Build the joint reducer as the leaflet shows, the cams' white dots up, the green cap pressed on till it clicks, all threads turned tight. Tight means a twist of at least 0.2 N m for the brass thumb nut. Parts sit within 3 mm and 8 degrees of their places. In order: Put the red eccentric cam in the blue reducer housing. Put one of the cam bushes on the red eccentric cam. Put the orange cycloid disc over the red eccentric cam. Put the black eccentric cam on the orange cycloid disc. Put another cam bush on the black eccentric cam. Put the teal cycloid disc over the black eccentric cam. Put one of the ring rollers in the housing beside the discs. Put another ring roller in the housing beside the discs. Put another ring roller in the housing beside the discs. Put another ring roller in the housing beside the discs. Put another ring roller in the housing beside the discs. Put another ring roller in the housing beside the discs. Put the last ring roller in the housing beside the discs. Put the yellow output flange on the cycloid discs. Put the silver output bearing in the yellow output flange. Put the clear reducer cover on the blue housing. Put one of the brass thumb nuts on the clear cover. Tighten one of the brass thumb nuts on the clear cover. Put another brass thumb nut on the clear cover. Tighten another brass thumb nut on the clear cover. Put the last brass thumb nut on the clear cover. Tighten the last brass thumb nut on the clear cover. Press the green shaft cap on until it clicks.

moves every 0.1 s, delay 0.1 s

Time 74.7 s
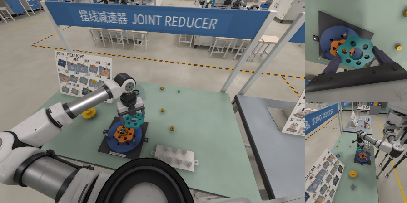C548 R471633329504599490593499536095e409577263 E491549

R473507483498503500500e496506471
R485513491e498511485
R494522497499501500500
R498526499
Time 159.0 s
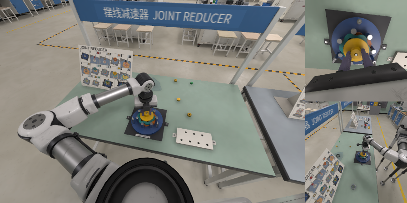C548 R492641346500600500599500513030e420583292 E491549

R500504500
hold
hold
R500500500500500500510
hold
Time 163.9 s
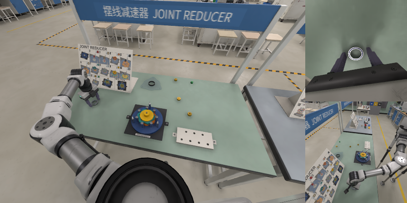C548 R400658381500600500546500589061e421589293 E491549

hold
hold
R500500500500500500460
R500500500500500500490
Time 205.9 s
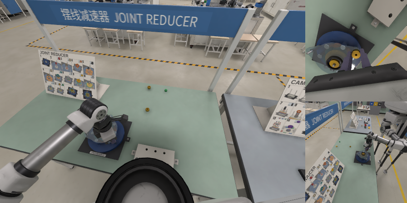C548 R453638308500600501553500415024e410585228 E491549

R500501500500547500500
R500501500500557500500e500499500
R500501500500557501500
R500501500500557501500
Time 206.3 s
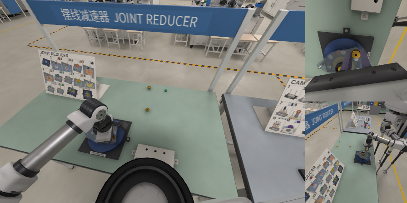C548 R453638308501600500503500400024e410584228 E491549

R500501500500558500500e500501499
R500501500500558500500
R500501500500557500500
R500501500500557500500
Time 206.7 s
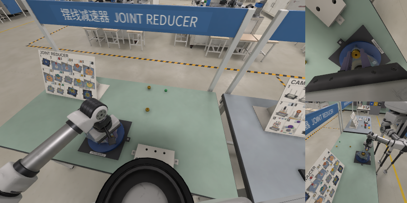C548 R453638308500600501421501439024e410583228 E491549

R500501500500558500500e500501499
R500501500500558500500
R500501500500557500500
R500501500500557500500
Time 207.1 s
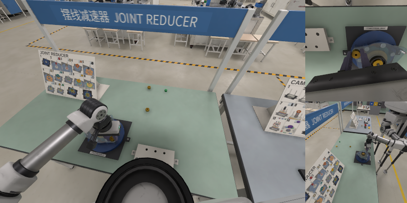C548 R453638308501600501402501518024e410583228 E491549

R500501500500558500500e500500501
R500501500500558500500
R499501500500558501500
R499501500500557501500
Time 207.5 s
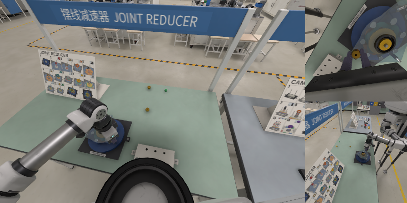C548 R453638308501600500447500585024e410582228 E491549

R499501500500557500500e500499500
R499501500500557500500
R499501500500558500500
R499501500500558500500e500500500
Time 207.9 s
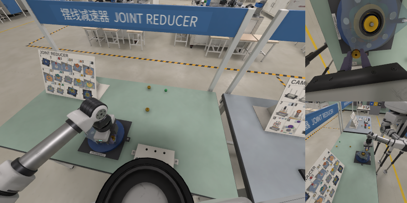C548 R453638308501600500517500599024e410581228 E491549

R499501500500558500500
R499501500500557500500
R499501500500557500500
R499501500500557500500
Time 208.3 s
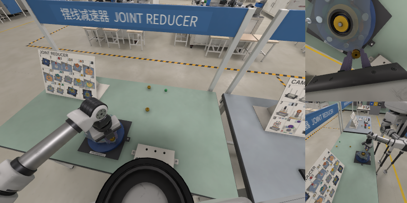C548 R453638308501600500590500544024e410580229 E491549

R500501500500554500511e500502500
R500501500500535500500
hold
hold
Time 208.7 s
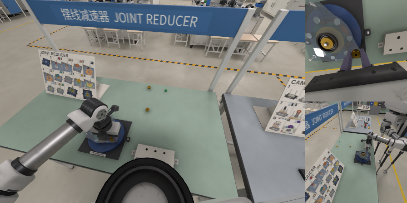C548 R453638308500600500599500485031e410581229 E491549

hold
hold
R499500501500477500500
R500500501500454500500
R500500500500443500500e500503499
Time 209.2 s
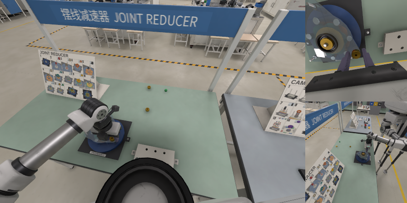C548 R453638308500600500600500505035e410581229 E491549

R500500499500443500500
R500500500500442500500
R500500500500442500500
R500500500500443500500e500502499
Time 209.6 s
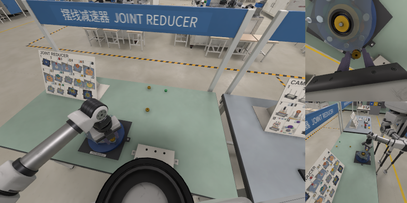C548 R453639308501600500563500578035e410581229 E491549

R500500500500443500500
R500500500500442500500e500503499
R500500500500442500500
R500500500500443500500e500503499
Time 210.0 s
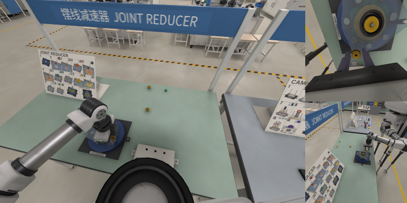C548 R453638308501600500484500599035e410582228 E491549

R500500500500443500500
R500500500500442500500
R500500500500442500500e501503501
R500500500500443500500
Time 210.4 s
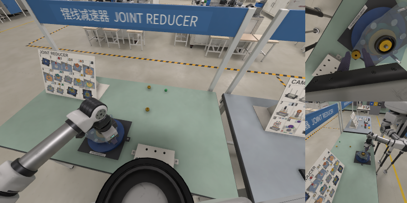C548 R453638308501600500422501563035e410582228 E491549

R500500500500443500500
R500500500500442500500
R500500500500442500500e501504502
R500500500500443500500
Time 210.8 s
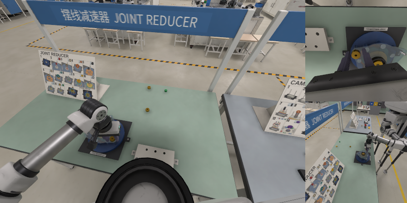C548 R453639308501600500401501485035e410584228 E491549

R500500500500443500500
R500500500500443501500
R500500500500442500500e501503503
R500500500500442500500
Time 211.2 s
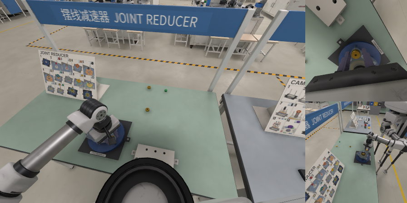C548 R453639308500600500454500411035e410585228 E491549

R500500500500442500500
R500500500500443500500e500504500
R500500500500447500500
R500500500500466500500
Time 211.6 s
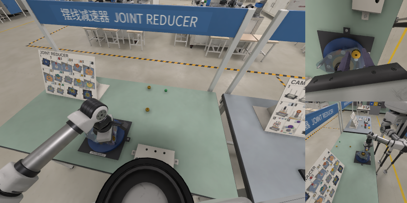C548 R453638308500600501525500403035e410585228 E491549

R500500500500487500500
hold
R500500500500500500465
hold
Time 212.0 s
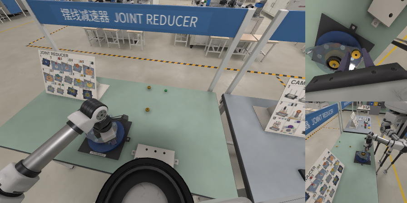C548 R453638308500600501553500415035e410586228 E491549

hold
hold
hold
hold
R500500500500523500500
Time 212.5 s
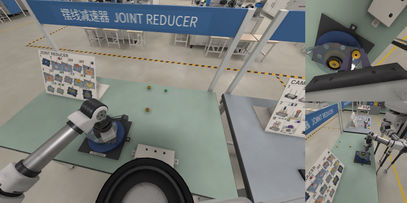C548 R453638308500600500553500415024e410586228 E491549

R500500500500546500500
R500500500500557500500
R500500500500558500500e500499500
R500500500500558500500
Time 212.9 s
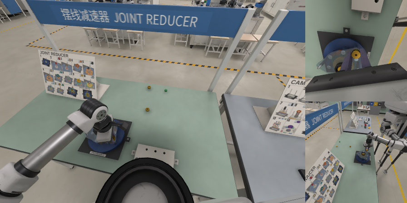C548 R453638308500600501503501400024e410584228 E491549

R500500500500557500500
R500500500500557500500
R500500500500558500500
R500501500500558500500e500501500
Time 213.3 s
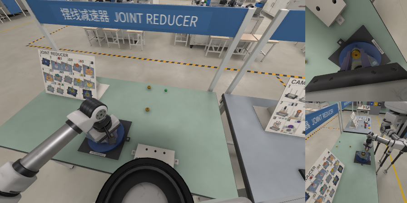C548 R453638308501600500421501439024e410583228 E491549

R500501500500557500500
R500501500500557500500
R500501500500558500500
R500501500500558500500
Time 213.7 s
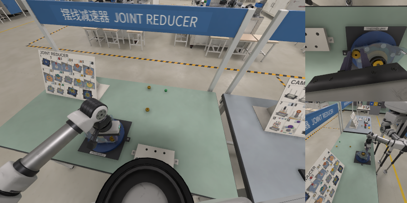C548 R453638308501600500402501517024e410583228 E491549

R500501500500558500500e499501498
R499501500500557500500
R499501500500557500500
R499501500500558500500
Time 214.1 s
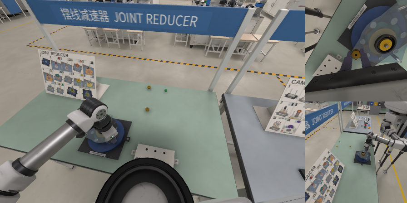C548 R453638308501600500447501585024e410582228 E491549

R499501500500558500500
R499501500500557500500
R499501500500557500500e500500500
R499501500500558500500
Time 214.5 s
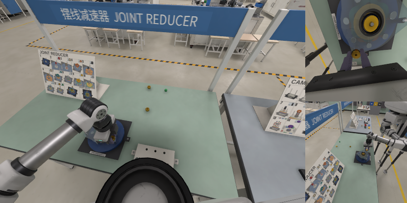C548 R453638308501600500517500599024e410581229 E491549

R499501500500558500500
R499501500500557500500
R499501500500557500500
R499501500501558500500e501502499
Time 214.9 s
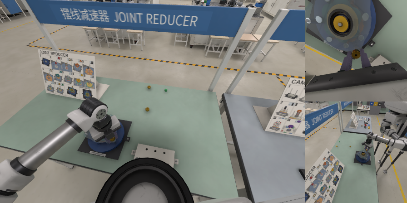C548 R453638308501600499590499544024e410580229 E491549

R500501500501554500511
R500501500500534500500
R500501500500513500500
hold
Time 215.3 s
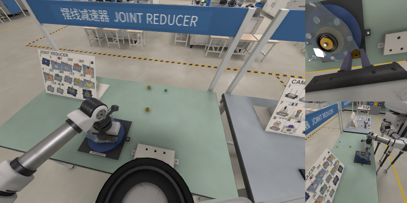C548 R453638308501600500599499484035e410580228 E491549

hold
hold
R500500501500477500500
R500500500500454500500e501502502
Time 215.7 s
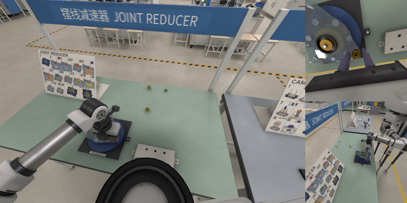C548 R453638308501600500600499495035e410580228 E491549

R500500500500443500500
R500500500500442500500
R500500500500442500500
R500500500500443500500e500504499
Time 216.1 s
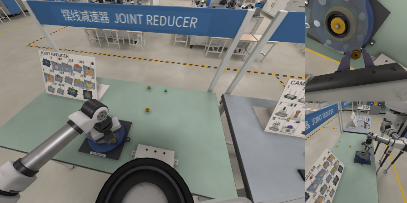C548 R453639308501600500571500571035e410582228 E491549

R500500500500443500500
R500500500500442500500
R500500500500442500500
R500500500500442500500
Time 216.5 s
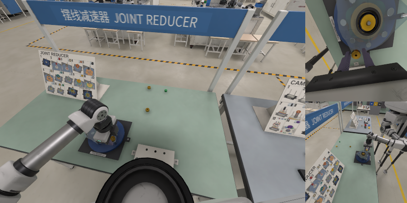C548 R453639308501600500495500600035e410582228 E491549

R500500500500443500500e500505500
R500500500500443500500
R500500500500442500500
R500499500500442500500
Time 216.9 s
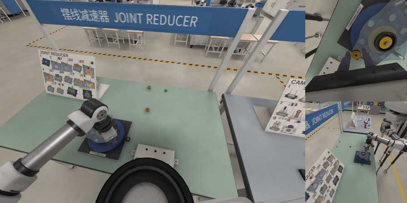C548 R453639308500600500422500563035e410583228 E491549

R500500500500443500500e500505499
R500500500500443500500
R500500500501442500500
R500500500500442500500
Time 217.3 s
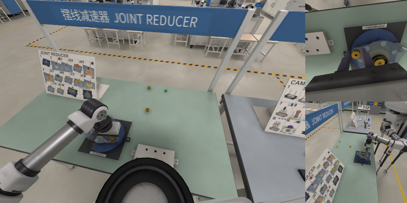C548 R453639308501600500401501485035e410584228 E491549

R500500500500443500500
R500500500500443500500e500503500
R500500500500442500500
R500500500500442500500
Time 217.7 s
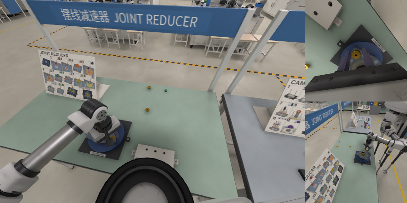C548 R453639308501600501445501416035e410585228 E491549

R500500500500443500500e500503500
R500501500500443500500
R500500500500442500500e500504500
R500500500500446500500
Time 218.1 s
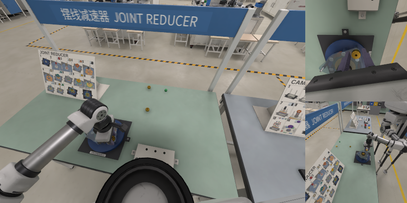C548 R453639308500600501515501401035e410585228 E491549

R500500500500466500500
R500500500500487500500
R500500500
R500500500500500500465
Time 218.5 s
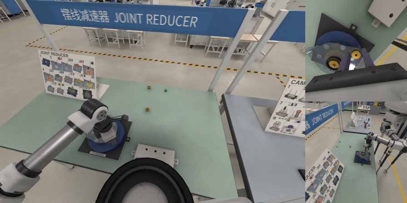C548 R453639308500600501554500416035e410586228 E491549

hold
hold
hold
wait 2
R500500500500522500500
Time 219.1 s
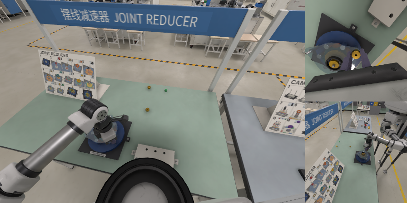C548 R453639308500600501554500416025e410586228 E491549

R500500500500543500500e501500502
R500500500500552500500
R500500500500553500500
R500500500500554500500
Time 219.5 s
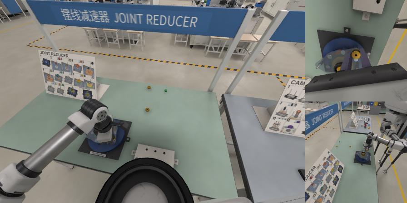C548 R453639308500600501498501400025e410586228 E491549

R500500500500553500500e500500500
R500500500500553500500
R500500500500553500500
R500500500500554500500
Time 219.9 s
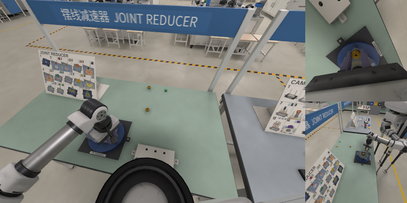C548 R453639308501600501428501430025e410584228 E491549

R500500500500554500500
R500500500500553500500
R500500500500553500500e500501501
R500500500500553500500
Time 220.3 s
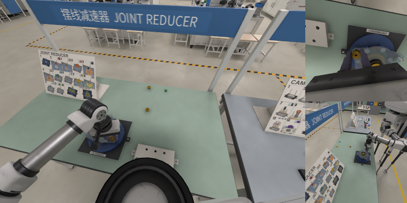C548 R453639308501600500400501500025e410583228 E491549

R500500500500553500500
R500500500500553500500
R500500500500554500500
R500500500500554500500
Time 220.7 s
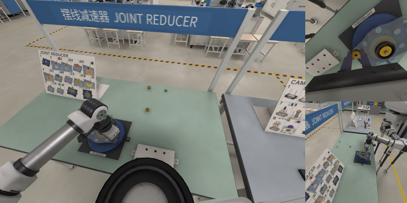C548 R453639308501600500429501570025e410582229 E491549

R500500500501553500500e501501500
R499501500500553500500
R499501500500552500500
R499500500500548500500
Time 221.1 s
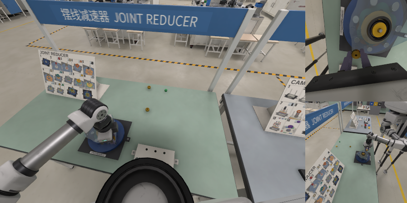C548 R453639308501600500498500600025e410582229 E491549

R500500500500543500500
R500500500500536500500
R499500500500529500500e500503499
R499500500500523500500
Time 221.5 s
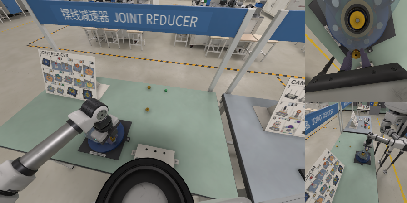C548 R453639308501600500549500587025e410581229 E491549

R500500500500517500500
R500500500500510500500
hold
hold
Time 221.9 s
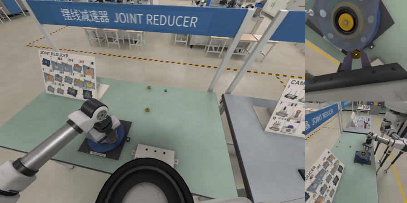C548 R453639308501600500570500572024e410582228 E491549

R500500500500509500500
R500500500500518500500
R500500499500522500500
R500500499500521500500
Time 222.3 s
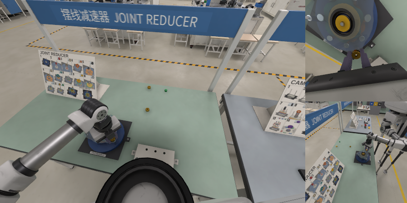C548 R453639308501600500580499560024e410581228 E491549

R500500499500514500500
hold
hold
R500500500500502500510
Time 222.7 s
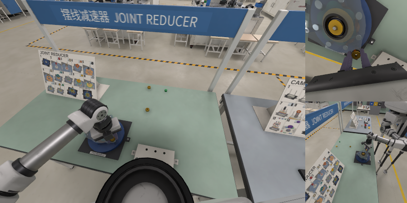C548 R453639308501600500588499547024e410581228 E491549

hold
hold
hold
hold
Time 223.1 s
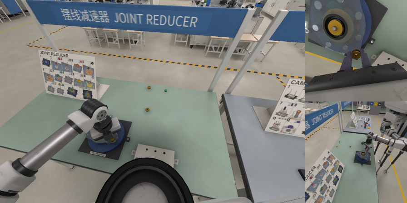C548 R453639308501600500589499546034e410581228 E491549

hold
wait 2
R501491501500499501500
R502482503499497501500
R507483509500491500500
